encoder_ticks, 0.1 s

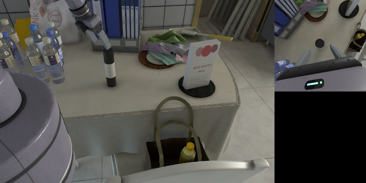R joints -21 33 119 -59 14 -105, 507 130 1022, 39 -4 -92, -9 -100 1, 80. Torso joints 255. Camera -29 -483 1450, 59 46 -66, 61 -79 0
1814,2426,3397,1377,2212,852,80,255

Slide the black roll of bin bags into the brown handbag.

1815,2425,3398,1382,2208,848,80,255
